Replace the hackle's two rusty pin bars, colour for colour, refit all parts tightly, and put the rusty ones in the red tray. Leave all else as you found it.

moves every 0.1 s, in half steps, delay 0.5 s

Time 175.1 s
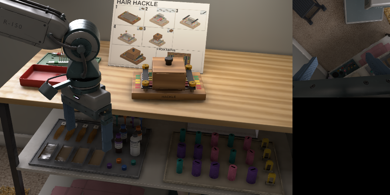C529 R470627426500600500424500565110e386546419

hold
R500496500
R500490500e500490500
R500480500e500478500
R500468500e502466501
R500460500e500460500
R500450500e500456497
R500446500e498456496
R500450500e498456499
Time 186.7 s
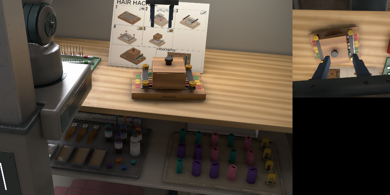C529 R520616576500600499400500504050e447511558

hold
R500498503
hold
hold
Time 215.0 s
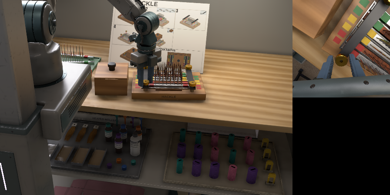C529 R505664567500600499582500557036e436556593

R500500500500626500500e494508503
R499500499500624500500
R499500499499624499500e496506502
R500500500500598500500
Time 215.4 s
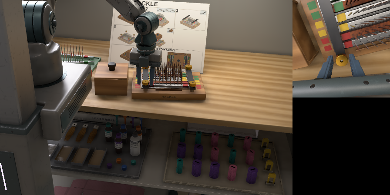C529 R504664567500600499592499461036e435558594

R500500500500550500500
R500500500500514500464
hold
hold
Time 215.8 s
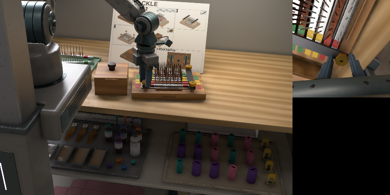C529 R504664567501600500527500404036e434559595

hold
R500500500500472500500e494506503
R500500500500424500500
R500500500500390500500e500500500
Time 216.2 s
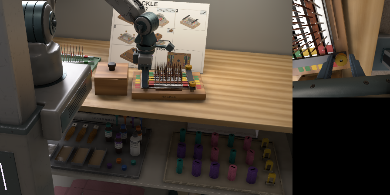C529 R504664567501600500493500400027e434559595

R500500500500378500500
R499500501500376500500e503494497
R499500501500374500500
R499500501500374500500e506496497
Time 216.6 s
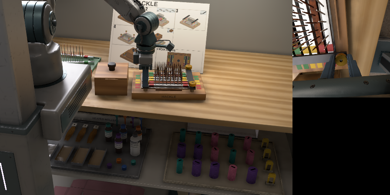C529 R504664567501600499518499402026e434559595

R499500501499376501500
R499500501499376501500e501494499
R497500503501374501500
R497500503501374501500e506492497
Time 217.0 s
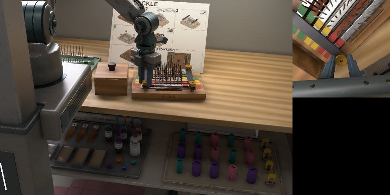C529 R505664567501600499587499452026e435558594

R497500503500376503500
R497500503500376503500e506492497
R496500502500376503500
R496500502499374501500e504490496
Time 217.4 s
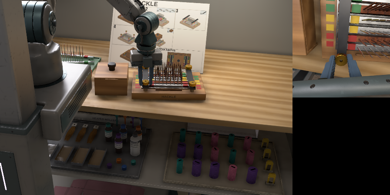C529 R505664567501600499596499528026e436557594

R496500502499374501500e504492496
R496500502499376501500
R496500502499376501500e508490494
R496500502499374501500
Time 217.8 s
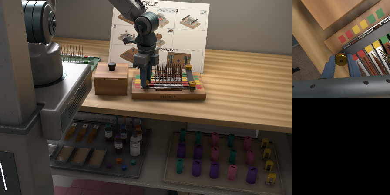C529 R505664567501600500528500596026e437554593

R497500500499374501500e504490496
R497500500499376501500
R497500500499376501500e505488494
R497500500500376500500
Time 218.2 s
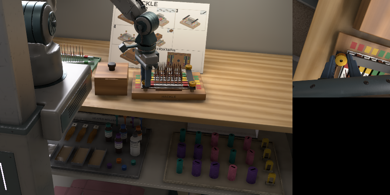C529 R505664567501600500451501587026e438553592

R497500500500376500500e510486493
R499500501499402501500
R499500501500448500500
hold
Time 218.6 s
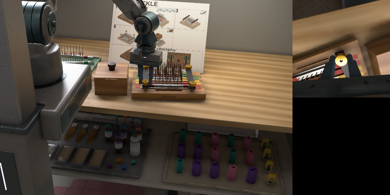C529 R505664567501600500400501505026e440549590

hold
hold
R500500500500502500510
hold
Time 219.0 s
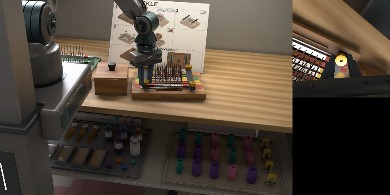C529 R505664567501600499419500442026e442547589

hold
hold
R500500500500526500500
R500500500500574500500e490512507
R500500500500610500500
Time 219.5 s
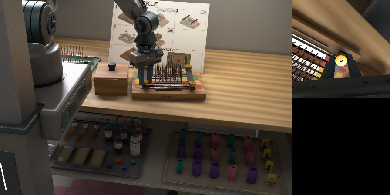C529 R505664567501600499419500442036e442547589

R500500500500622500500e488518510
R500500500500624500500
R500500500500626500500e489516509
R500500500500626500500
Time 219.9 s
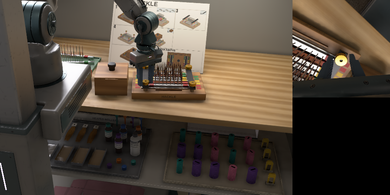C529 R505664567501600499412500453036e441548589

R499500499500624500500e490514507
R500500500500624500500
R500500500500624500500e492514506
R500500500500624500500
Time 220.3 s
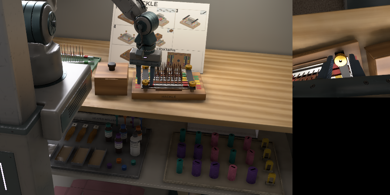C529 R505664567501600499408501538036e439551591

R500500500500624500500e492512506
R501498499500624500500
R501500499500624500500e495514506
R500500500499626499500
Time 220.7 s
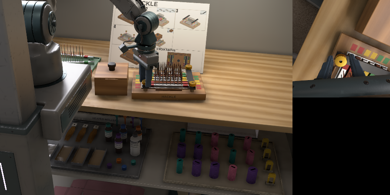C529 R504664567501600499462501592036e438553592

R497500500499626499500e490510505
R499500501500624500500
R501500499501624499500e497508503
R501500499501624499500
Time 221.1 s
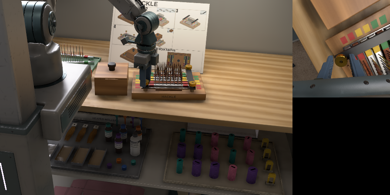C529 R505664567500600500558500582036e437556593

R500500500500624500500e493512504
R500500500500624500500
R500500500499624499500e496508502
R499500499500626500500e494506503
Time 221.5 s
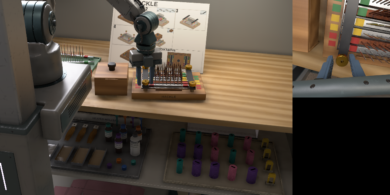C529 R504664567500600499599500516036e435557594

R499500499500626500500
R500500500500598500500e499506501
R500500500500550500500
R500500500500514500464
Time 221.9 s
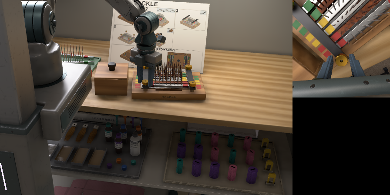C529 R505664567501600500566499425036e434559594

hold
hold
hold
R500498500500472500500
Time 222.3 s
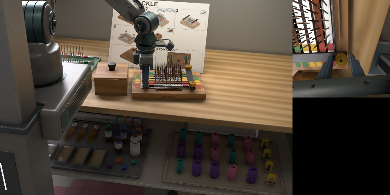C529 R504664567501600500495500400036e434560595

R500498500500426500500e501496499
R500498500500392500500
R501498501500380500500e501494499
R501498501500378500500
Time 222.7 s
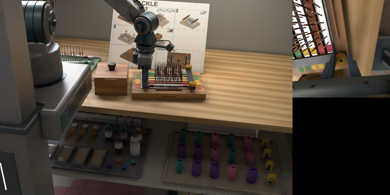C529 R504664567501600500493500400026e434560595

R500498503500378500500e503494497
R500498503500378500500
R500498503500378500500e503494497
R499498504501378501500
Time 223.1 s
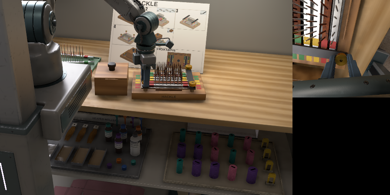C529 R504664567501600499547499412026e434559594

R499498504501378501500e501494499
R497496506501378501500
R496496504499378501500e501490496
R496496504500378503500e500488497
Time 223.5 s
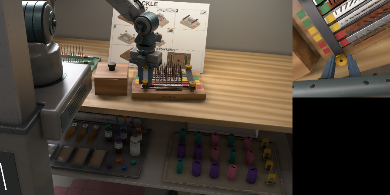C529 R505664566501600499598499480026e435557594

R496496504500376503500
R494496503500376503500e505486494
R494496503500378503500
R494496503500378503500e505486494
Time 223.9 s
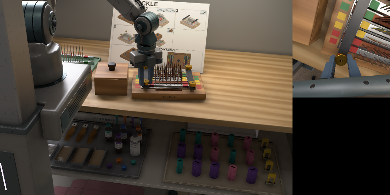C529 R505664566501600499578499562026e436556593

R494496500500378503500
R494496500499378501500e505486494
R496498502499378501500
R497498500499378501500e505488494
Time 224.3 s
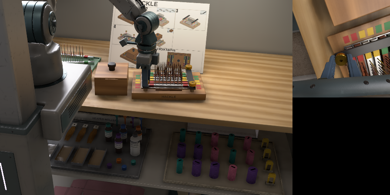C529 R505664567501600499512500599026e437554593

R497498500500378503500
R497500500501378501500e510486493
R497500500500378500500
R500498500500404500500
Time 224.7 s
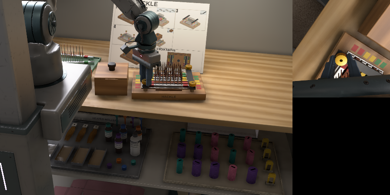C529 R505663567501600499424501564026e439550591

R500498500500452500500
hold
hold
R500500500500500500500
